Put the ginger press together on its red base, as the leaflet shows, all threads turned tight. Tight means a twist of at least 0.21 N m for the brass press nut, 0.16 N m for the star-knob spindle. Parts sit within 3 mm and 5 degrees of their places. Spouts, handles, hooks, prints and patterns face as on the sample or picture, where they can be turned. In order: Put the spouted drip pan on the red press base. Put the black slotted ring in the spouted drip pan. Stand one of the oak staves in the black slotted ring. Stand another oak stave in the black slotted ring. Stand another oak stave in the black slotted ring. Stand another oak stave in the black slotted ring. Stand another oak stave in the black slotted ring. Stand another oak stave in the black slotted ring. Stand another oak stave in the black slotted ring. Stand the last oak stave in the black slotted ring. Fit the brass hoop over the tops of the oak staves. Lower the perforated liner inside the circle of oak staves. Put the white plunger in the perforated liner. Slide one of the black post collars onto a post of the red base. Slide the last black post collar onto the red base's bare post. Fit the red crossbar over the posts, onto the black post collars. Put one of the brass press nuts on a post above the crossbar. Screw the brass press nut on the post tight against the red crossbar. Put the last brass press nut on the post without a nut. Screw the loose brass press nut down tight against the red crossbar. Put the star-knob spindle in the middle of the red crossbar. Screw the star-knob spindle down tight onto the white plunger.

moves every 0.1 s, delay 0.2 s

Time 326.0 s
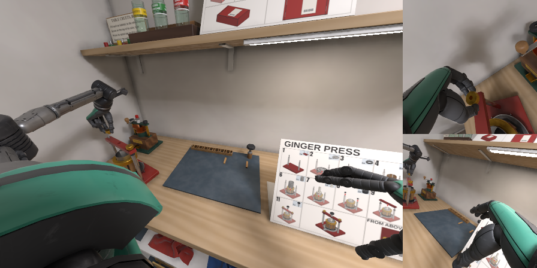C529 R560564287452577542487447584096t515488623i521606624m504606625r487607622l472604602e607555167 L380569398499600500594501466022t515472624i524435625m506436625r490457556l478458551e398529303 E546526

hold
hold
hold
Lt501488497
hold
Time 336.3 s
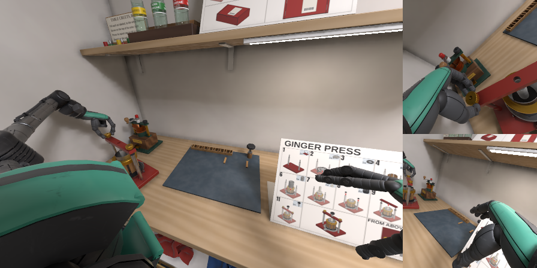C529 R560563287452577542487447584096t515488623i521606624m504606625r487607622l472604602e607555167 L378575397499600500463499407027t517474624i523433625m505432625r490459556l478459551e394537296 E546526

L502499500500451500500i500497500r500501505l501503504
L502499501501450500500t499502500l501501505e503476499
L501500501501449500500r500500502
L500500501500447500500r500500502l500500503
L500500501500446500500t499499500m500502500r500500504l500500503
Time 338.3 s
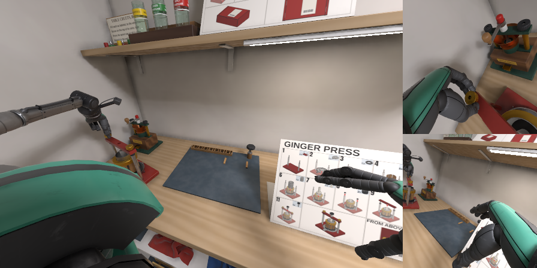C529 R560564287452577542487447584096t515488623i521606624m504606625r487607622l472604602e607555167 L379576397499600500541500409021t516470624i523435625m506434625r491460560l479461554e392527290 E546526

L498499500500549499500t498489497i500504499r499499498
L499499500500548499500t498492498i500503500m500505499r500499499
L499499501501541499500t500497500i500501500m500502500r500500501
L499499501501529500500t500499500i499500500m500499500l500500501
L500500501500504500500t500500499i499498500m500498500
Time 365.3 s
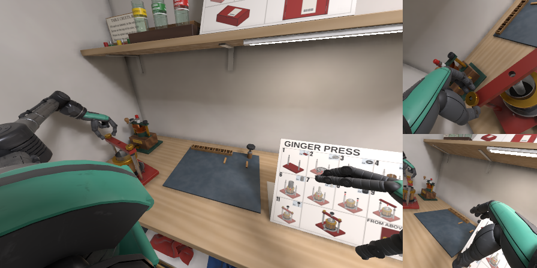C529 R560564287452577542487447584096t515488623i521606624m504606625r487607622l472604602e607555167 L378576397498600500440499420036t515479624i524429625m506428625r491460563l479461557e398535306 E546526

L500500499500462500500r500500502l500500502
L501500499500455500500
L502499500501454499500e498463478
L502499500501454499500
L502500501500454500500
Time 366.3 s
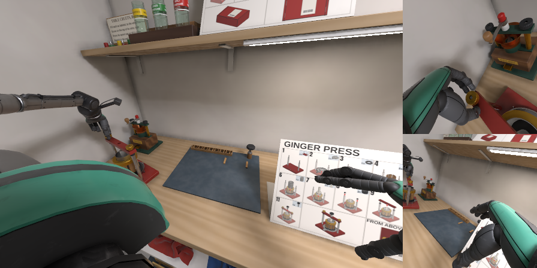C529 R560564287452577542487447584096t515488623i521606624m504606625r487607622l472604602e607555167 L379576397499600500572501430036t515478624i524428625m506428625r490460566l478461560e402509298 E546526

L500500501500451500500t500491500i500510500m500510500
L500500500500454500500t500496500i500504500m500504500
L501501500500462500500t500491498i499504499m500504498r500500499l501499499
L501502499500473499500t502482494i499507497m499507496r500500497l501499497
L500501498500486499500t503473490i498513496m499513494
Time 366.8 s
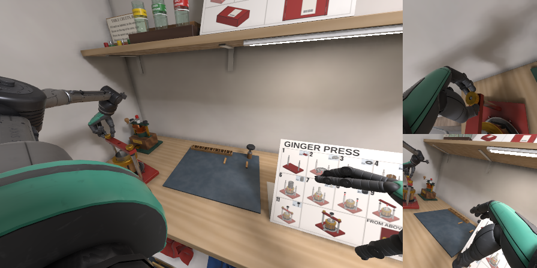C529 R560564287452577542487447584096t515488623i521606624m504606625r487607622l472604602e607555167 L379576398498600501600502508025t515473624i524434626m506433626r490460566l478461560e410519316 E546526

L500500498t503476491i498512496m499513495r500500497l501500497
Lt502476491i498513496m500514495r500500497l501500498
L500500499499503500500l500500498
L500500499499511500500t501475491r500500497l500500498
L501499499500522500500i498513496l500500498
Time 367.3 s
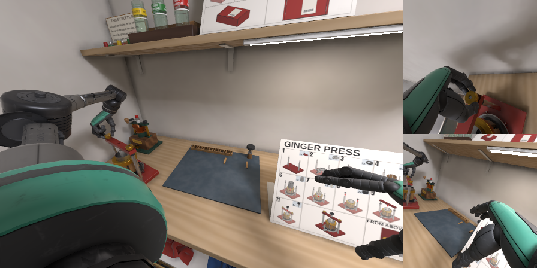C529 R560564287452577542487447584096t515488623i521606624m504606625r487607622l472604602e607555167 L379576398498600501597501526020t516469623i524435625m506434624r490460562l479461556e412522319 E546526

L500499499500532499500r500499497l500499498
L500500498500539499500t501478492i498511496m499512495l500499498
L499500498500541500500t501476491i498513496m499513495r500499498l500499498
L499500498500539500500t501475490r500499498
L499500499500533500500m500513495l500499499
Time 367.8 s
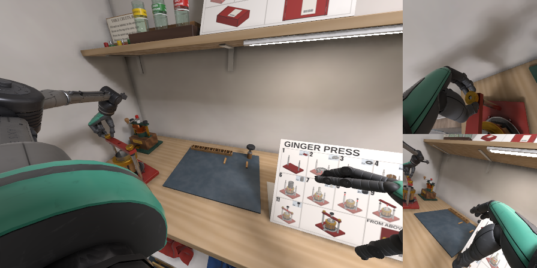C529 R560564287452577542487447584096t515488623i521606624m504606625r487607622l472604602e607555167 L379576398499600500597501475020t516469624i524435625m506434625r490459558l479460552e405512305 E546526

L499500499500524500500r499499499
L499500499500513500500
hold
hold
L499500500500511500500
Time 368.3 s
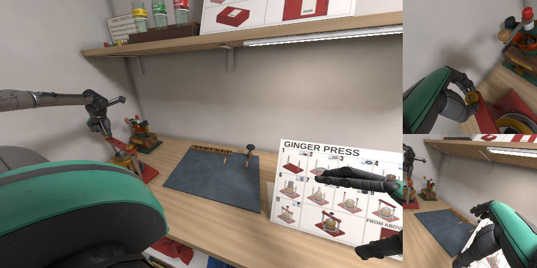C529 R560564287452577542487447584096t515488623i521606624m504606625r487607622l472604602e607555167 L379576397499600500577501437020t517469623i524435625m506434625r490458556l478458551e401510297 E546526

L499500500500523500500t499476490r500499499
L499500500500534500500
L499500500500541500500
L499500500500539500500
L499500500501531500500t497475491
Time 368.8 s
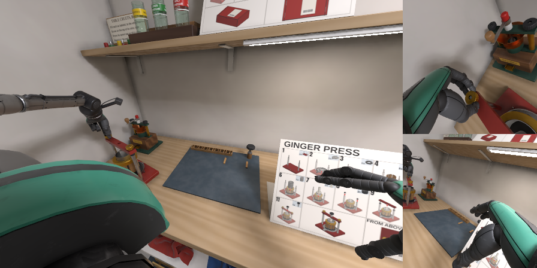C529 R560564287452577542487447584096t515488623i521606624m504606625r487607622l472604602e607555167 L379576397499600500550500413020t518469623i524435625m506434625r490457556l478458551e396515291 E546526

L500500501501519500500
L501500501500508500500t493475490m500510496
hold
hold
L500500500500512500500t492475490m501510496
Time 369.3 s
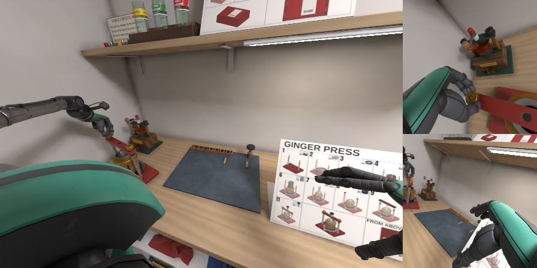C529 R560564287452577542487447584096t515488623i521606624m504606625r487607622l472604602e607555167 L379576397499600500515500401020t520470624i524435625m505436624r490457556l478458551e393522290 E546526

L500500500500524500500
L500500501500529500500t491475490
L499500500500528500500
L499500500500519500500
Lt490475490i499507498m500513495
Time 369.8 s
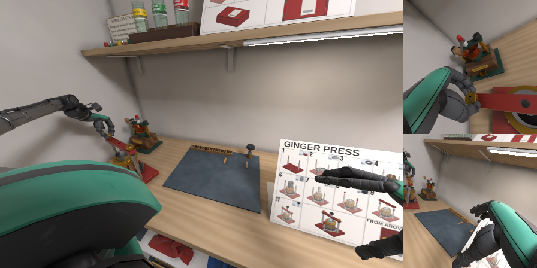C529 R560564287452577542487447584096t515488623i521606624m504606625r487607622l472604602e607555167 L379576397499600500484500401019t520470624i524437625m505434625r490457556l478458551e393530294 E546526

hold
hold
Lt495487496i499502499m500507498
Lt500501500i499500500m500501500
Li500499500m500499500
Lt499501500i500499500m500498500
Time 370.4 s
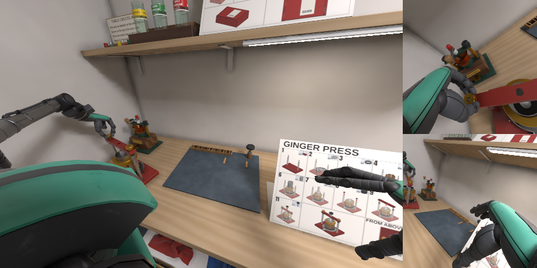C529 R560564287452577542487447584096t515488623i521606624m504606625r487607622l472604602e606555167 L380576397499600500472500404018t519470624i523440624m507434625r490457556l478458551e393531295 E546526

Lt498501500i500498500m500498500
L497500500t498501500i500498500m500497500
Lt497505500i500493501m500496500r500501504l501502502
Lt496506500i500491501l501503503
Li500490501r500502507l500501504
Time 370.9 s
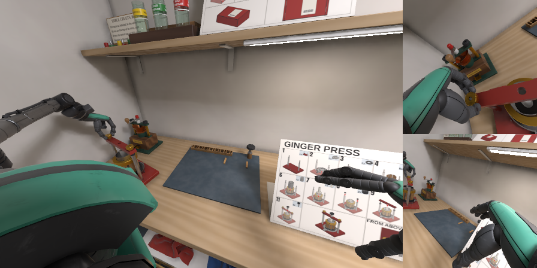C529 R560564287452577542487447584096t515488623i521606624m504606625r487607622l472604602e607555167 L379576397499600500473500404027t518474624i524435624m507430625r490458556l478459551e393531295 E546526

Lt498502500i500496500l500501503
L500500500500494500500r500500504
L500500500500484500500r500500502l501500502
L500499499500472500500r500500502l501500502
L500499499500463500500r500500502
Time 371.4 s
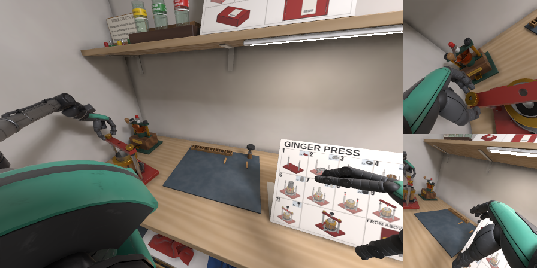C529 R560564287452577542487447584096t515488623i521606624m504606625r487607622l472604602e607555167 L379577397499600500483500401036t515479624i524428625m507428625r490459564l478461556e393530293 E546526

L501499500500457500500r500500502l500500502
L502499501500455500500
L502500501501456500500t500497500i500503500m500504500l500500502
L500500501501463500500t500491500i500508500m500510500
L500500500501473500500t500489500i500511500m500511500e513487514
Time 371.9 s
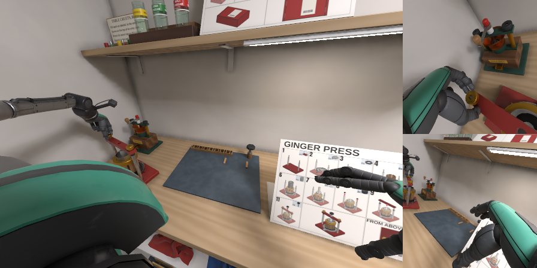C529 R560564287452577542487447584096t515488623i521606624m504606625r487607622l472604602e607555167 L379576397499600500554500416035t515478624i524428625m507429625r490459566l478461559e398513293 E546526

L500500500500486500500t500497500i500503500m500501499
Lt501494498i499500499m499503497r500500499l501500499
L500500499500499499500t503482494i498505497m499508495r500500497l501500497
Lt503479493i499508497m499511496
L500499500t502482495i499509498r500500497l501500497
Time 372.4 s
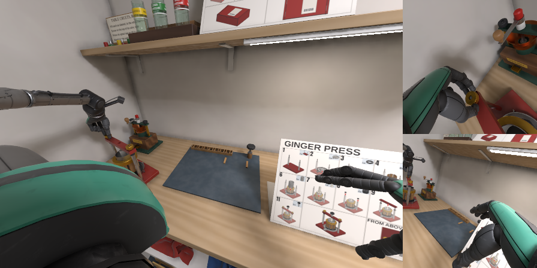C529 R560563287452577542487447584096t515488623i521606624m504606625r487607622l472604602e607555167 L379576397499600500573500431023t515471624i523433625m506434625r490459565l479461559e401509296 E546526

L500499500500502500500t502481494i499510498m500511497r500500497l501499497
L500499500500508500500t503480493i499511497m500511496
L500499500500515500500t502483495i499509498m500509497r500500497l500500498
L501499500500522500500r500500497l500500498
L501499500500525500500t500480493i498510497m500509497l500500498
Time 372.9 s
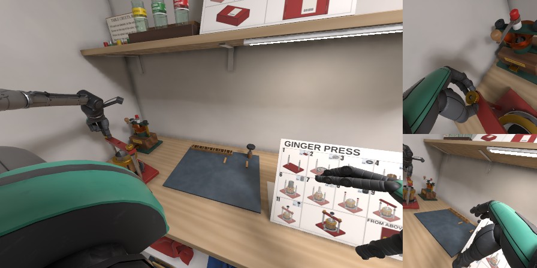C529 R560564287452577542487447584096t515488623i521606624m504606625r487607622l472604602e607555167 L379576397499600500565500424021t517471624i524434625m506435625r490460561l479460554e400510294 E546526

L501500501500523500500t499478492i498513496m500510496r500499497l500499498
L502499501500517500500t498475490i498515495m500511496
L502499501500509500500t496475490l500499499
Lr500499499l500499499
Lt494475490m501509496
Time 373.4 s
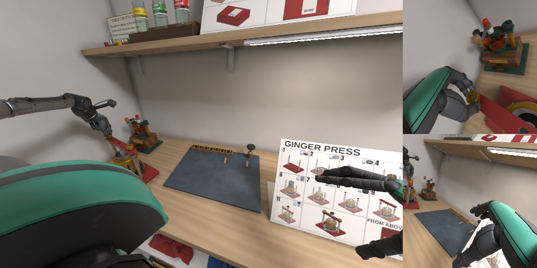C529 R560563287452577542487447584096t515488623i521606624m504606625r487607622l472604602e607555167 L379576397499600500537500407019t520470624i523434625m505438624r490459557l479459552e396515291 E546526

hold
L503499501501503500500t493475490r499499499l500499500
L502499501500509500500
L502499502500515499500
L503499502500518499500t491476490
L503499502500517500500
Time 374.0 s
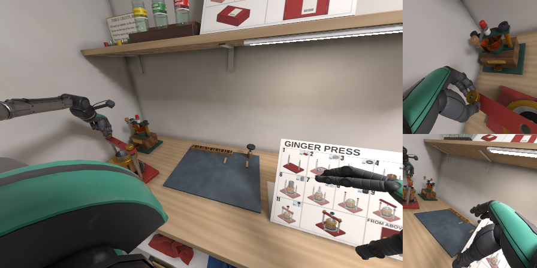C529 R560563287452577542487447584096t515488623i521606624m504606625r487607622l472604602e607555167 L378576397499600500529500404019t520470624i524434625m505438624r490457556l478458551e395518290 E546526

L504499502500511500500
Lt490475489m501507497
hold
Lt489475489
L504499501500503500500
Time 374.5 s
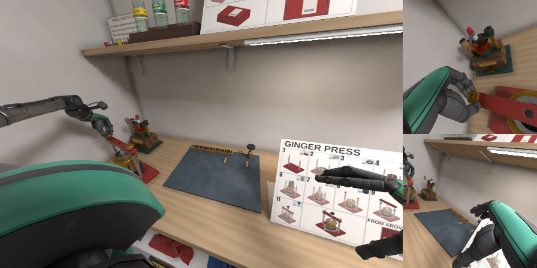C529 R560563287452577542487447584096t515488623i521606624m504606625r487607622l472604602e607555167 L378576397499600500512500401019t520470624i523433625m505439624r490457556l478458551e394522290 E546526

L504499501500510500500
L504499501500516500500t488475490m502507497
L504499501500519499500
L505499501500518499500
L507499501t502479493i498520494m501508497
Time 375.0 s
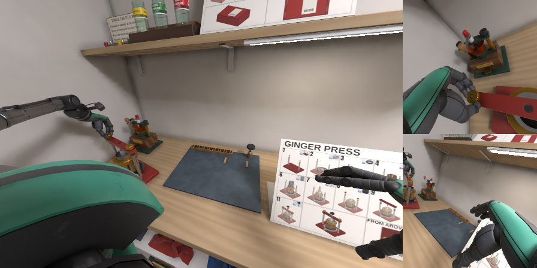C529 R560563287452577542487447584096t515488623i521606624m504606625r487607622l472604602e607555167 L378576397498600501498500400018t513468623i524433625m505439624r490457556l478458551e393526291 E546526

Lt515486496i498516496m499510496
hold
L505498495499501500500i498511497m499510497
Lt512497501m500508497
Lt512500502i499509497m500507497
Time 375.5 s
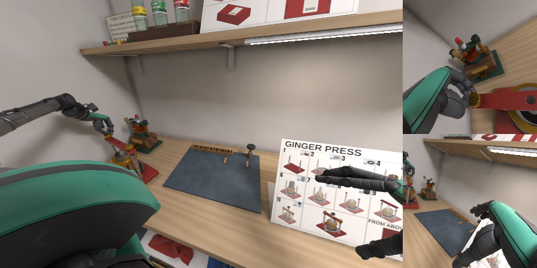C529 R560564287452577542487447584096t515488623i521606624m504606625r487607622l472604602e607555166 L378576398499600501486501401000t504449616i523440624m505444623r490457556l478458551e393529292 E546526

L505499496t509501503i499508498m500506498
L502500499t508510505i499502499m500500499r500500502l500501501
L500500502t506522507i500493500m500490500r500501504l501502505
L500501501t510529507i500488500m500488500r500502508
L501501500t510531507i501487501m500487501l501502507
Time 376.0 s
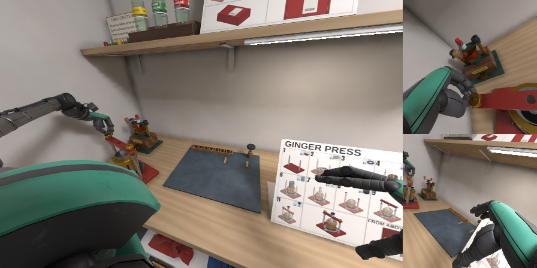C529 R560564287452577542487447584096t515488623i521606624m504606625r487607622l472604602e607555167 L377576399499600501486501401000t505450617i523440625m506443624r490458557l478458552e394529294 E546526

L502499498t512531506i500493501m500491501
L505497496t513528506i500501501m500498501r500500502
L513495494499501500500t516535504i500498500m500496500r500500502
L523494494499502500500t518540501i500492499m500491500
L533496499500503500500t512522498i500490500m500490500
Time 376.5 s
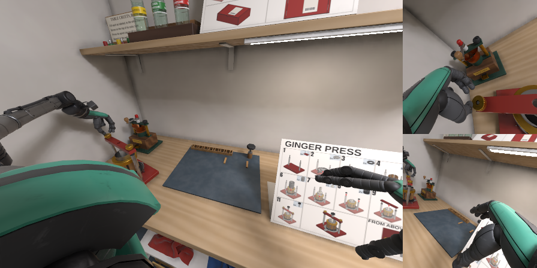C529 R560564287452577542487447584096t515488623i521606624m504606625r487607622l472604602e607555166 L377574400499600501485501401031t506474623i524428626m506429625r490459565l479461559e394529294 E546526

L541500502500503500500t498499500i500493500
L548505504t496488501i500497500m500497500
L553507503499501499500t495487501
L556508502t497492500
L556508502500501500500t497496500
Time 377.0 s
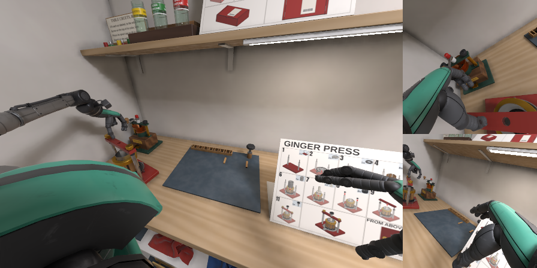C529 R560564287452577542487447584096t515488623i521606624m504606625r487607622l472604602e607555167 L398574400499600501480501402060t518494624i524419625m506419625r490459566l479461559e394525293 E546526

L556508503t498498500
L556508503500501500500
L556508503
L556508503500501500500
L555508503
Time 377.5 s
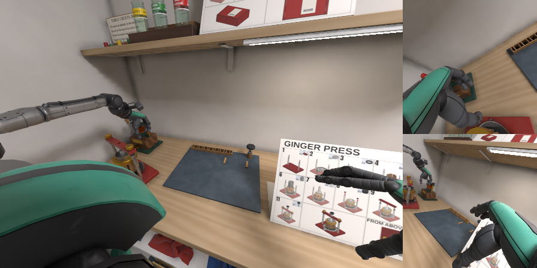C529 R560564287452577542487447584096t515488623i521606624m504606625r487607622l472604602e607555167 L428579401499600501478500402055t515488624i524418625m506418625r490459566l479461559e397522299 E546526

L555508502500501500500
L556509502
L556509503500501499500
L555508503
L555508502500501500500
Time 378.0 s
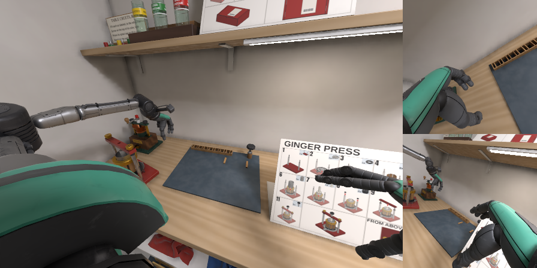C529 R560564287452577542487447584096t515488623i521606624m504606625r487607622l472604602e607555167 L458583403499600500477500403055t515488624i524418625m506418625r490459566l479461559e404527311 E546526

L556508502
L556509502
L556509503501501500500
L556509502
L556509502500501500500
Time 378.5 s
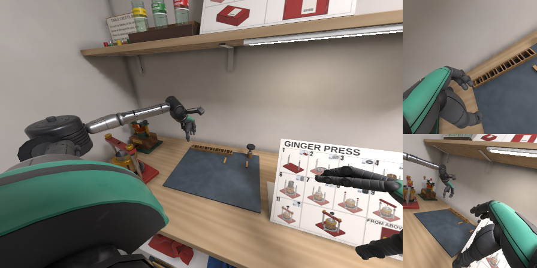C529 R560564287452577542487447584096t515488623i521606624m504606625r487607622l472604602e607555167 L487588404499600500475500403055t515488624i524418625m506418625r490459566l479461559e418543326 E546526

L556509502500501500500
L556508502
L556508502500501500500e548515513
L556508502
L556508502501501500500
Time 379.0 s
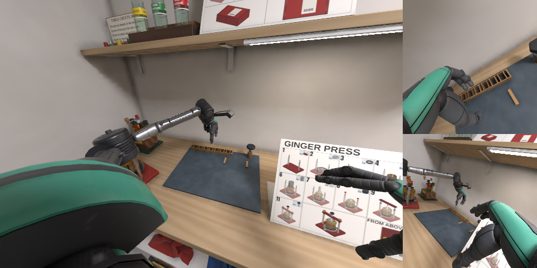C529 R560564287452577542487447584096t515488623i521606624m504606625r487607622l472604602e607555167 L517593405500600500474500403055t515488624i524418625m506418625r490459566l479461559e442556336 E546526

L556509501501502500500
L555509501
L554509502501502499500
L550510502501503499500
L541511501501503499500
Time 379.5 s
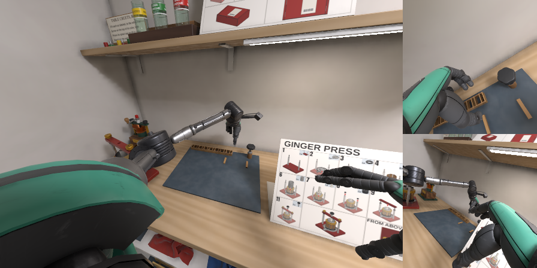C529 R560564287452577542487447584096t515488623i521606624m504606625r487607622l472604602e607555167 L547597406499600500472500404055t515488624i524418625m506418625r490459566l479461559e471559337 E546526

L530510501501503499500
L518509501
L509506501501501499500
L502503501500501500500
hold
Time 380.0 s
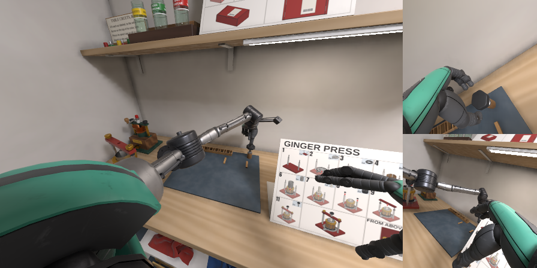C529 R560564287452577542487447584096t515488623i521606624m504606625r487607622l472604602e607555167 L564602407500600501467501406055t515488624i524418625m506418625r490459566l479461559e486558333 E546526

hold
L500500500
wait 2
L499502499
L499505499
L499508499
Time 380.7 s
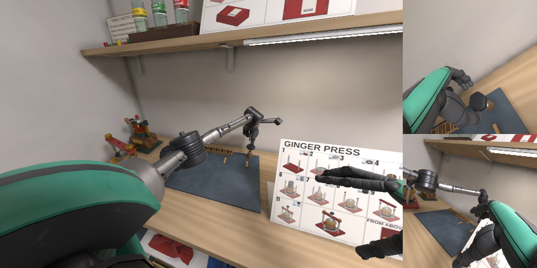C529 R560564287452577542487447584096t515488623i521606624m504606625r487607622l472604602e607555167 L564603407500600501466501406055t515488624i524418625m506418625r490459566l479461559e487558333 E546526

L499509499501501500500
L499510500
L499510500
L500508500
L500504500
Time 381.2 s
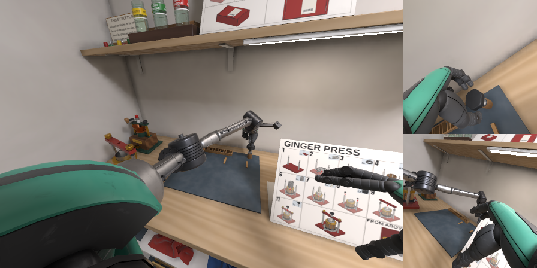C529 R560564287452577542487447584096t515488623i521606624m504606625r487607622l472604602e607555167 L564608407500600502466502406055t515488624i524418625m506418625r490459566l479461559e486560333 E546526

L500501500
Lt500499500i500501500m500501500
Lt500493500i500507500m500507500
Lt500488500i500512500m500512500
Lt500495500i500502500m500502500
Lt501486498i499506499m500506498r500500497l500500498
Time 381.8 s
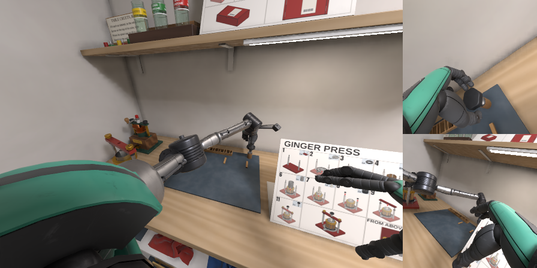C529 R560564287452577542487447584096t515488623i521606624m504606625r487607622l472604602e607555167 L564609407500600502466502406044t515483624i524424625m506424625r490459566l479461559e486560333 E546526

Lt502476494i499510497m500509496l501500497
Lt502473493i499514497m500513496
L500498500t502473492i499515497m500514496r500500497l501499497
L500494500m500514496
L500489500r500500497l500500498
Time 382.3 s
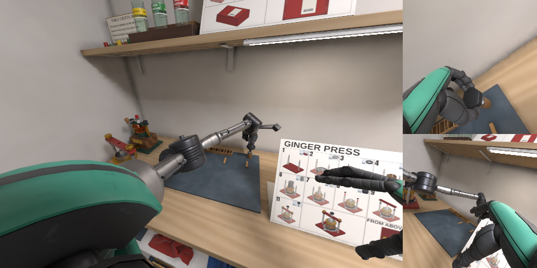C529 R560564287452577542487447584096t515488623i521606624m504606625r487607622l472604602e607555167 L564609407500600502466502406038t515479624i524426625m506426625r490460563l479461556e486560333 E546526

L500484499r500499497l500500498
L499479499
L498476499r500499497l500499498
L492476499500498499500e488492506
L484477498500496500500e481493508
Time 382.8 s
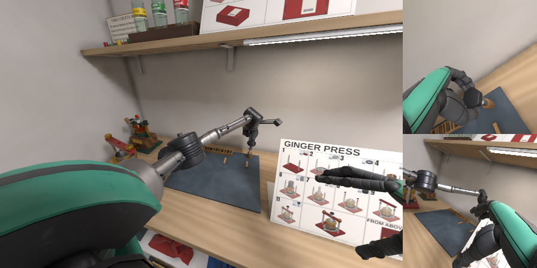C529 R560564287452577542487447584096t515488623i521606624m504606625r487607622l472604602e607555167 L564601407500600502466502406038t515479624i525426625m506426625r490459559l478460553e485558334 E546526

L472479497499495500500r500499498l500499498
L462482495499493500500
L453483494500492500500
L449483493500491500500
L447483493499490500500
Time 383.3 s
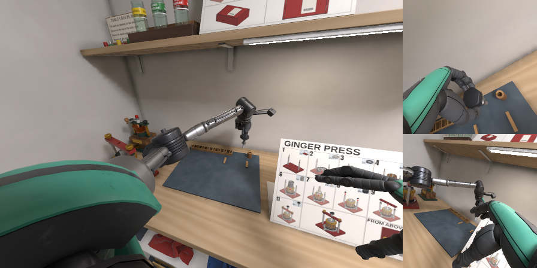C529 R560563287452577542487447584096t515488623i521606624m504606625r487607622l472604602e607555167 L548590404501600502476502403038t515479624i525426625m506426625r490458556l478459551e468557338 E546526

L447484493499490501500
L447485493499490501500
L446486492499490500500e455488494
L446486492499490500500e455486491
L446486492499490500500e458484489
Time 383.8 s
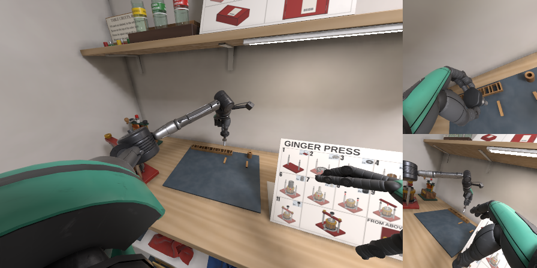C529 R560563287452577542487447584096t515488623i521606624m504606625r487607622l472604602e607555167 L520582401501600502493502400038t515479624i525426625m506426625r490458556l478459551e443554337 E546526

L446487493499490501500e459483486
L446487493499490501500
L446487492499490500500
L446487492499490500500
L446487492500490500500
